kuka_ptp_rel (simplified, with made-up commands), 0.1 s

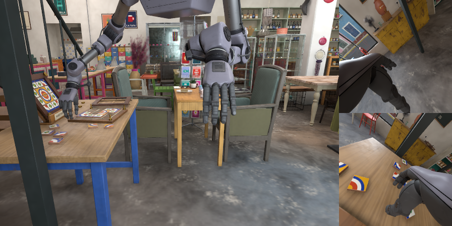R joints -32 52 87 97 -34 -70, 248 -501 851, -1 1 -100, 81 58 0, 57, tips 15 11 125, 24 83 126, 5 83 126, -11 40 66, -27 38 59. L joints -33 -1 133 -19 -67 32, 280 320 1005, 0 0 -100, -86 -50 0, 96, tips 15 12 123, 26 -105 124, 5 -106 125, -16 -106 122, -40 -102 103. Torso joints 640. Base. Camera 783 589 1162, -75 -61 -27, -63 78 -1

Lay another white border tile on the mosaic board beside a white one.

R: PTP_REL {A1 5.89, A2 -2.55, A3 -3.72, A4 -2.69, A5 -4.19, A6 -1.24}
R: GRIP(57.1)
